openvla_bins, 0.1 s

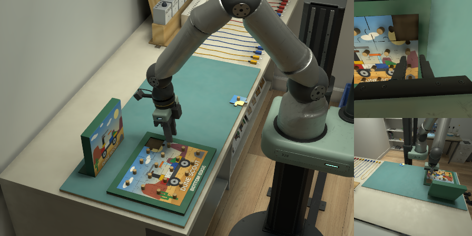R -18 55 1634, 15 81 57, 32 -59 74, 27. Camera 1115, -1 -79 -62

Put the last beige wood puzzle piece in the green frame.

139 120 136 128 128 131 64
